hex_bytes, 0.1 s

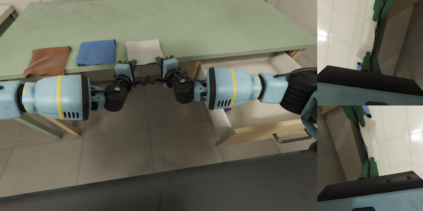R -1 372 459, -41 15 90, -2 -99 16, 3. L -105 375 444, 17 16 97, 3 99 -17, 3. Base. Head -8 58. Camera 1180, 0 85 53, 100 0 0

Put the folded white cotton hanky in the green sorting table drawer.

8018297F681B80E80BF858027DA7FA7E48017FDF80800800800800800
